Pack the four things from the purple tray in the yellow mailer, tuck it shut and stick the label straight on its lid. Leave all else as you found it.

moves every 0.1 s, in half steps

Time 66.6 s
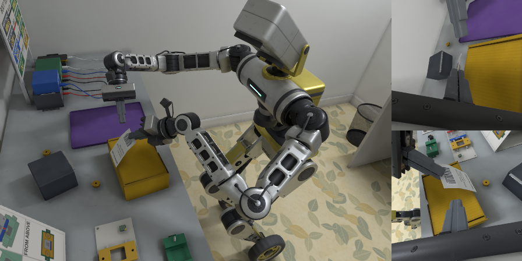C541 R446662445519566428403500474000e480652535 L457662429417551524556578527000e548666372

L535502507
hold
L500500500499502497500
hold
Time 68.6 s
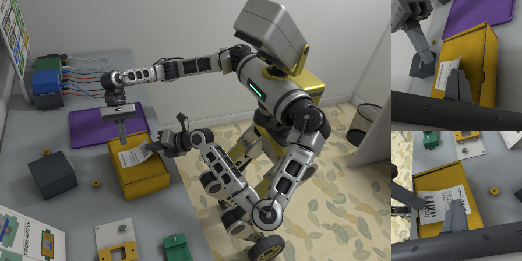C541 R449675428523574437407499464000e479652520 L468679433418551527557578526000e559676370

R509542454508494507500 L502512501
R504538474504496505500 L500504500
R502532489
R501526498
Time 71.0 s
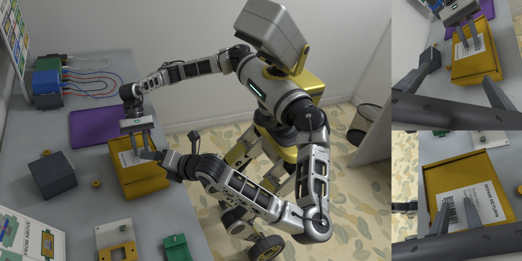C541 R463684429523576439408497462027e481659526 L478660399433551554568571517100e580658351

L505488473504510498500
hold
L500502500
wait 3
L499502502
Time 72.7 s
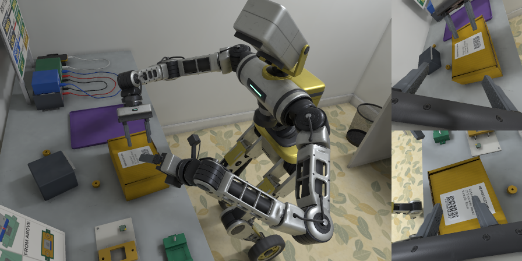C541 R461672433521576438406498465064e480654528 L479660397435551557569571515100e580658351

R456462565499518497522
R456470569498518496500
R457472567498518496513
R462476559499514497500
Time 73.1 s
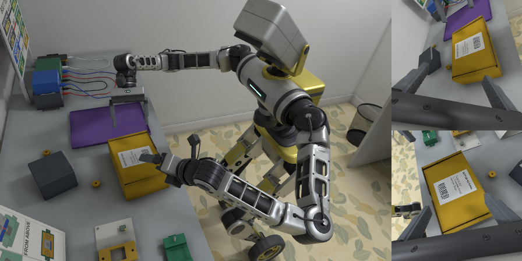C541 R451665448514575435402500478100e481651539 L479660397435551557569571515100e580658351

R469480544498512499500
R483490525
hold
R500500500
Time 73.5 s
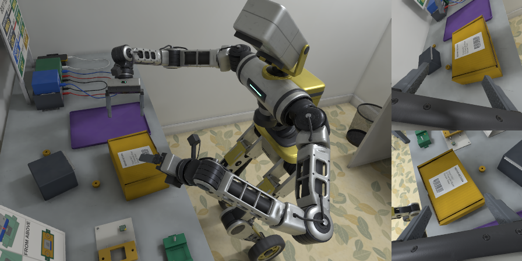C541 R447662454511574434401500484100e482649543 L479660397435551557569571515100e580658351

hold
hold
hold
hold
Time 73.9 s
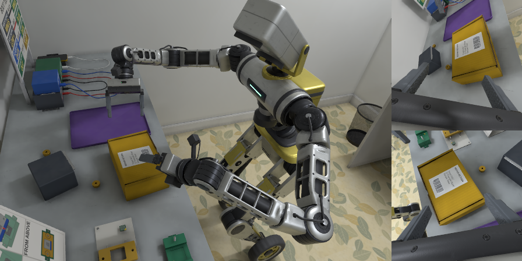C541 R447662454511574434401500484100e482649543 L479660397435551557569571515100e580658351

hold
hold
hold
hold
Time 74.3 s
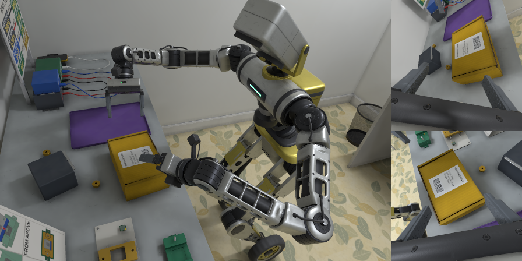C541 R447662454511574434401500484100e482649543 L479660397435551557569571515100e580658351

done
